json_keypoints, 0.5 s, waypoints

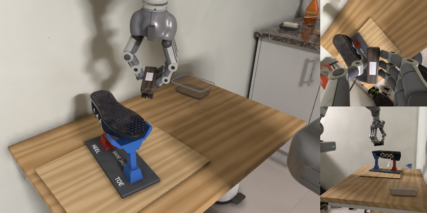R 539 210 291, 15 -2 -99, -66 -75 -9, 28, tips 0 -28 176, 30 23 177, 0 23 177, -30 24 177. Base. Camera -43 613 588, 70 -52 -49, -60 -80 -1
{"arm": {"points": [521.0, 211.4, 409.7, 554.8, 227.5, 293.3, 523.4, 191.5, 289.0], "thumb": [0.0, -28.3, 176.1], "index": [30.3, 22.6, 177.4], "middle": [0.0, 23.0, 177.1], "ring": [-30.3, 23.9, 177.1]}, "base": [0.0, 0.0, 0.000]}

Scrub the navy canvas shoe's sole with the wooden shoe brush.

{"arm": {"points": [505.2, 312.0, 401.7, 520.4, 321.2, 281.9, 493.7, 301.7, 281.6], "thumb": [0.0, -4.3, 168.1], "index": [30.3, 9.8, 173.1], "middle": [0.0, 7.6, 171.4], "ring": [-30.3, 13.9, 174.1]}, "base": [0.1, 0.0, 0.000]}
